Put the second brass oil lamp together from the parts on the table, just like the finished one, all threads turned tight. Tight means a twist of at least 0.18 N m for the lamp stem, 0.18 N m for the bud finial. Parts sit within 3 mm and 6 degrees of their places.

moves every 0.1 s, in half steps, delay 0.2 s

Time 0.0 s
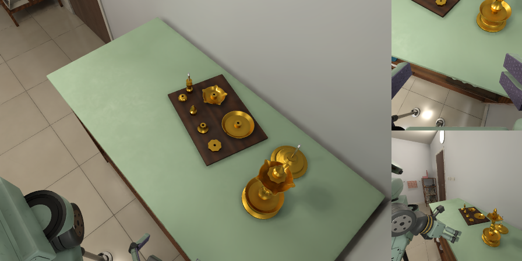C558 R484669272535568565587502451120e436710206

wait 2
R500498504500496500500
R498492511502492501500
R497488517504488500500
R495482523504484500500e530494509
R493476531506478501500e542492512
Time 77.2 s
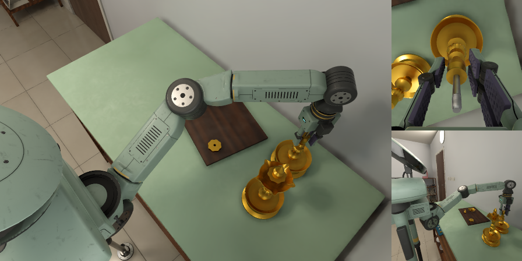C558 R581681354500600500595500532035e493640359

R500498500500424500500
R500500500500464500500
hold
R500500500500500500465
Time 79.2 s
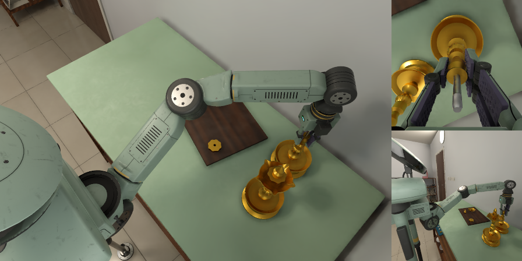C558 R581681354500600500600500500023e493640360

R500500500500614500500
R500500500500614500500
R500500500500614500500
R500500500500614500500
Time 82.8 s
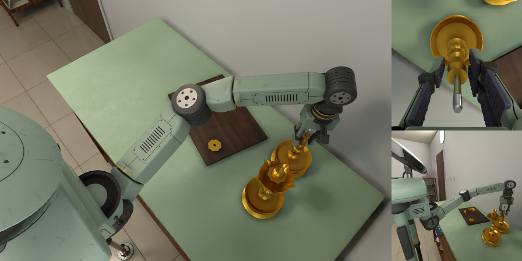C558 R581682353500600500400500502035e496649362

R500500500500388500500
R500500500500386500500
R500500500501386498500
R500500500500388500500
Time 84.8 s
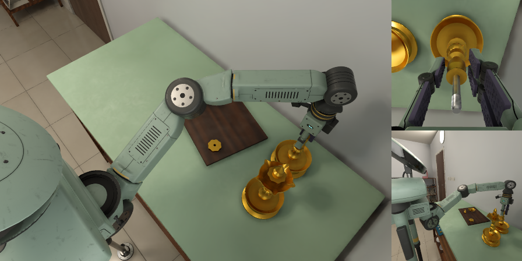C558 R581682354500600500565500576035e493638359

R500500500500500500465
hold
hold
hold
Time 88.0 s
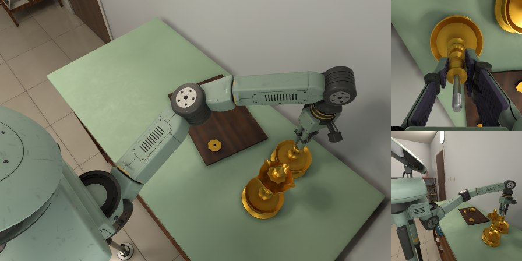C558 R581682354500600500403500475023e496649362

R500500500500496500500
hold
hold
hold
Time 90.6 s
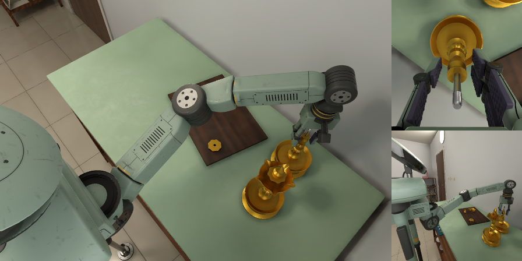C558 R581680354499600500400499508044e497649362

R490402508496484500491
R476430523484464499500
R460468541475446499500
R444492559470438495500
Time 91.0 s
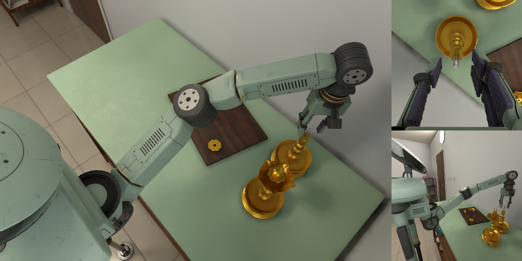C558 R581662354500600498400500504042e499640354

R434506568470438491500
R425516578470436488500e377530600
R418524586472438485500
R416530589475440484500
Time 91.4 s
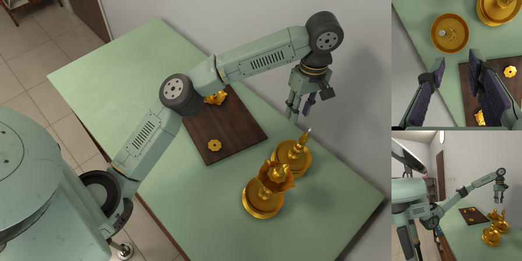C558 R570659364508598481407501464035e486642366

R413534590478442482500
R416538589479446480500
R417544588482448479500
R418550590485446479500
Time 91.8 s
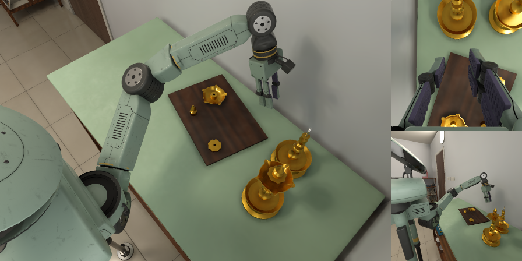C558 R553664382530591473431501427035e456651383

R419554589489446476500
R422556583490446475500
R426564581493446474500
R426574581495442474500
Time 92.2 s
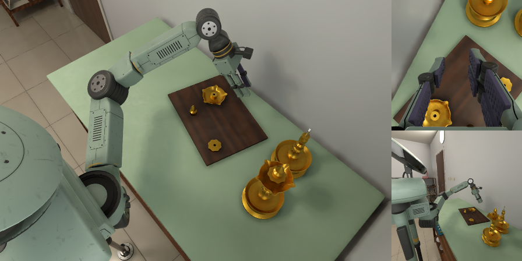C558 R537674400554582480464501407035e427665388

R434580572498446473500
R441586565500450474500
R454580551502462482500
R470562533501482491500
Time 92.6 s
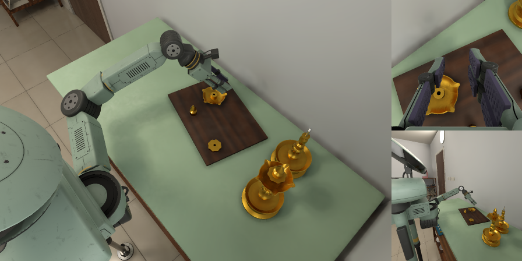C558 R522689417572569502503500400035e401682382

R482542517501494498500
R493520507
hold
R500500500
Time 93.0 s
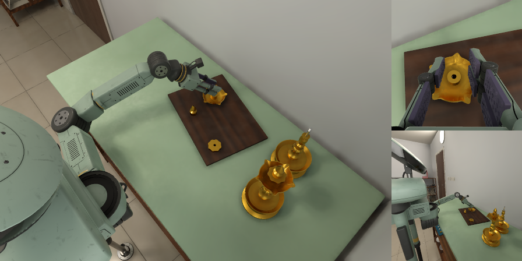C558 R515702424577562516520500402035e392694375

hold
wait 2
R500502500
hold
hold
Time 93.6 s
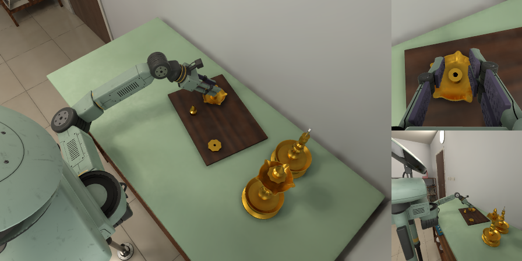C558 R514703425576563516520500402035e392694375

hold
R501518503
R502534504
R502540504
R501534503500502500500
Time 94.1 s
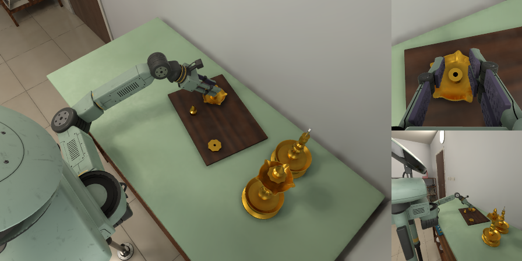C558 R514704425576563516520500402035e392695375

R500528500
R500520500500500500500
R500510500
hold
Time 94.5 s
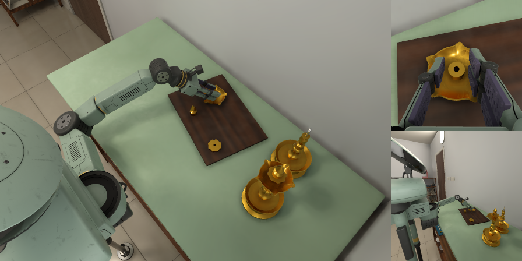C558 R515712425576563515519500402035e392699374

hold
R500500500500500500465
hold
hold
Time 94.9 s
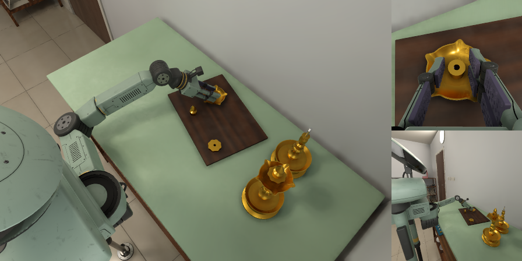C558 R515713425576563515520500402035e392700374

hold
hold
hold
hold
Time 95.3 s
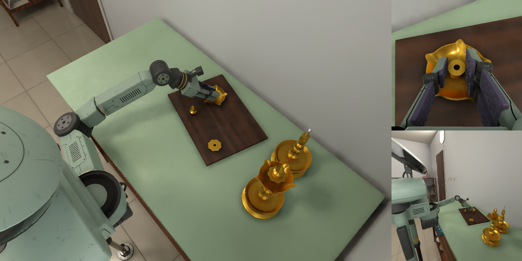C558 R515713425576563515520500402026e392700374

hold
hold
hold
R502474497
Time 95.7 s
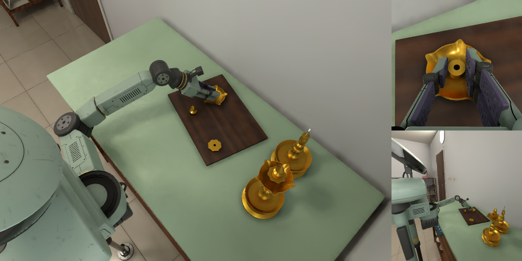C558 R515713425576563515520500402025e392700374

R507446493
R515416483500502500500
R523402474500504500500
R531396465500506500500
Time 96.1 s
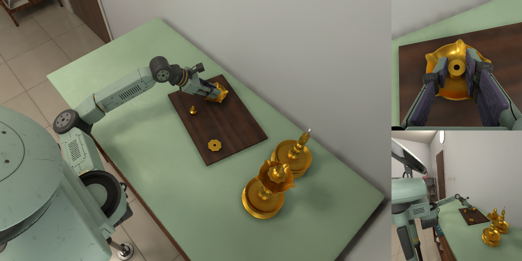C558 R516706424576563515520500402025e392697375

R538398458
R544404452501504498500
R547410447501504498500
R550418442498504499500
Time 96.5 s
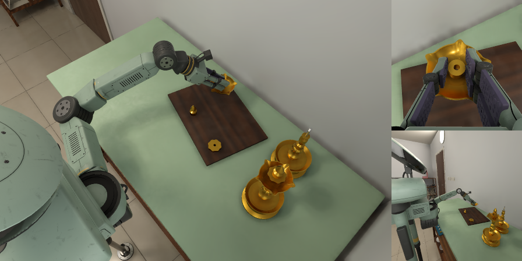C558 R521688418576563513517500401025e397684379

R556422436498504499500
R563428433501506498500
R561436432501506498500
R563442429
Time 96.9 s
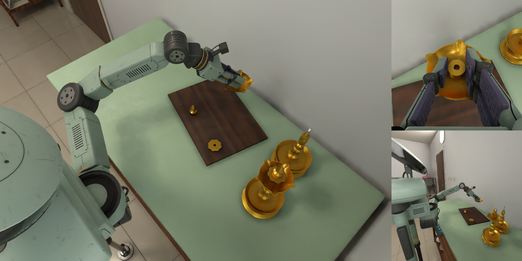C558 R534669404577563511514500401025e405671383

R568446425500504500500
R570452421500506500500
R570458421e569458503
R572466418499504497500e571460499
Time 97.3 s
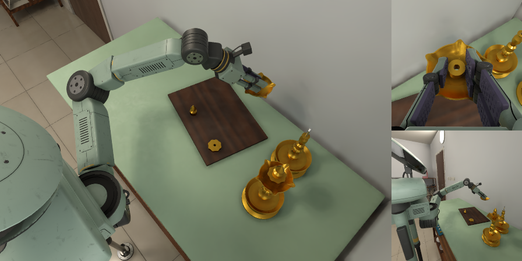C558 R547657390577564508511500401025e417659385

R574472419501506498500
R575482417501506498500
R575490417501506498500
R571504419498506499500
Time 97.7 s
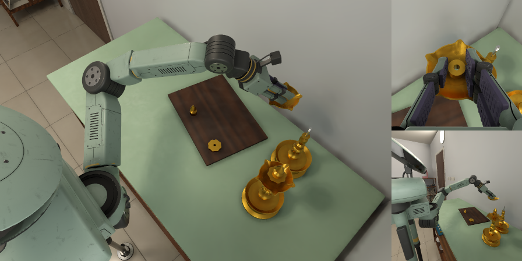C558 R562651373577563505507500400025e432650384

R562514430498506499500
R546522449e554514501
R530522462501502498500e546530505
R516516482e527526505
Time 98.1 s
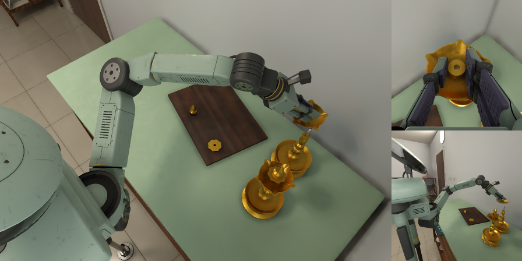C558 R577652358578563502503500400025e446644382

R506506494
hold
hold
R499502502
R498506499
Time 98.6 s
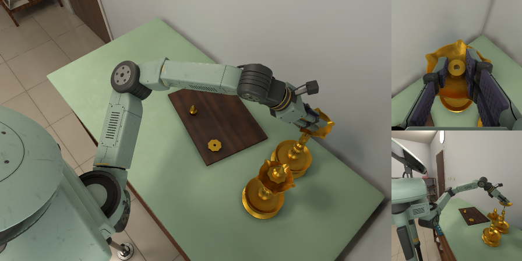C558 R580655354578563502503500400025e453648383

R498510499
R498512499
R500512500
R500510500
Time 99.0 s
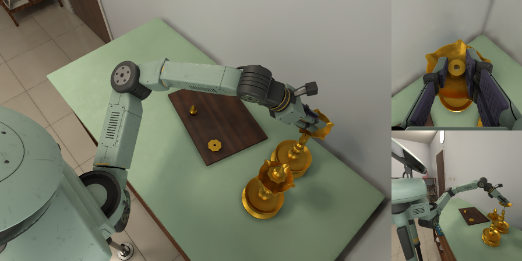C558 R580656354578563502503500400025e452649383

hold
hold
hold
R500518500
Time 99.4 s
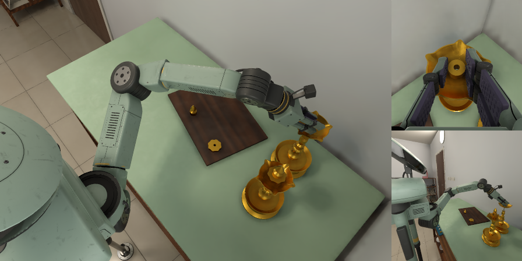C558 R580658354578563502503500400025e452650384

R500538500
R500546500
R499538502
R500526500
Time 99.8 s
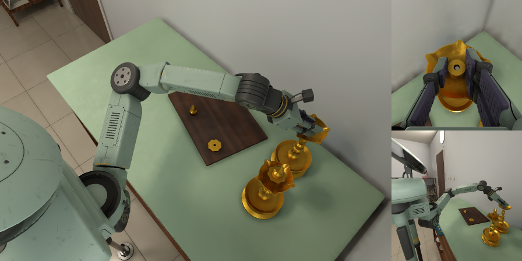C558 R580662354578563502503500400025e452651384

R502516501500500500510
R502508501
hold
hold
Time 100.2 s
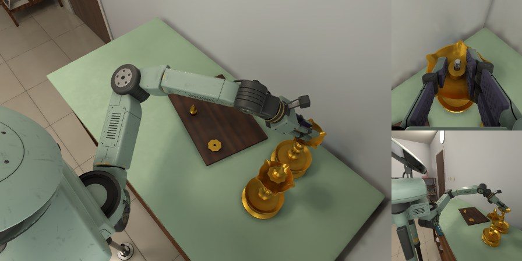C558 R580668354578562502503500400030e451654385

hold
hold
R494478501501500503500
R483460504500500507523
R451464510499498516500
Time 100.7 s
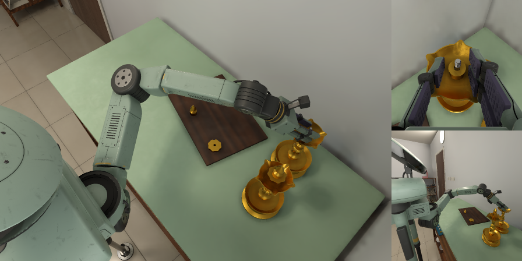C558 R580668354578563502503500400036e451654385

R420490519500498523500
R403512524500498523500
R398526524499498521500
R399538522499498521500
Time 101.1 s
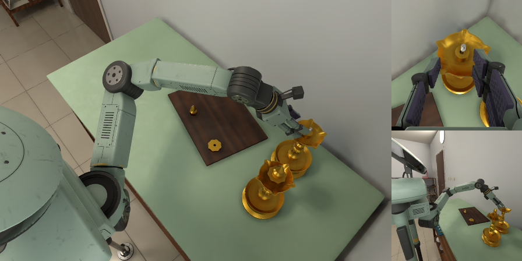C558 R568663357570571503504500400052e446649384

R405544521498498518500
R405550521498498518500
R406554522498498518500
R409562521498498518500
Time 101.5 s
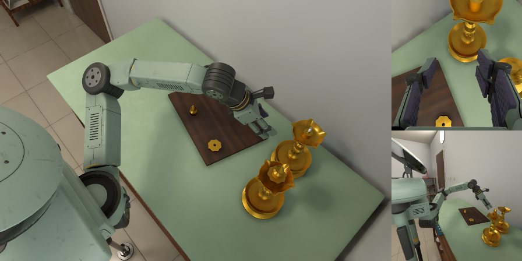C558 R550669360562579503505500400059e431651385

R416568518499498516500
R421574517498500518500
R427576516498500518500
R437580515499498516500
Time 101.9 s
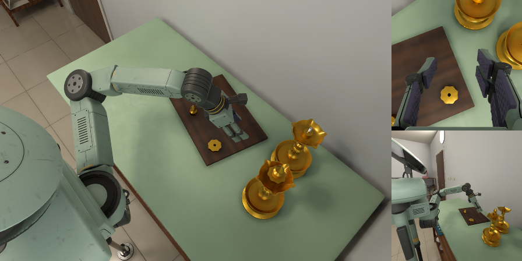C558 R530683365552586503506500400059e416657384

R448582512499498513500
R461572509
R475552506500500504500
R489528503
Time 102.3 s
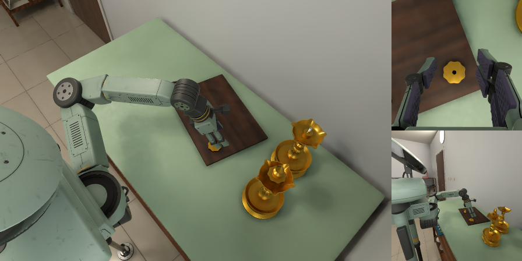C558 R517700368543590503507500400059e405664382

hold
hold
R500500500
R500502500
R500518500500502500500
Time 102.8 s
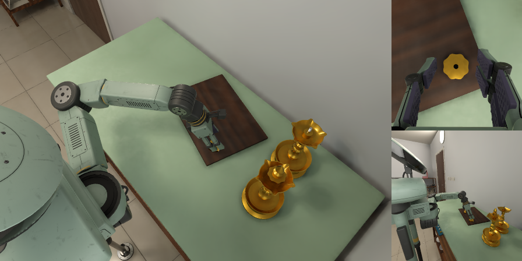C558 R515705368542591503507500400059e402668381

R499534502
R499538502
R499534502
R500526500
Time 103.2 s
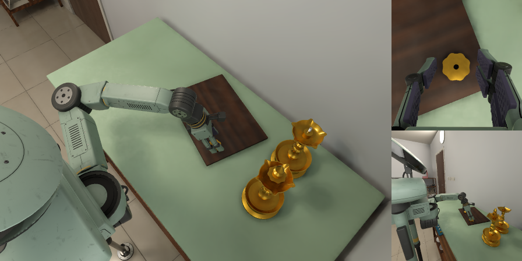C558 R515710368542591502506500400059e402669381

R500518500
R500510500
hold
hold
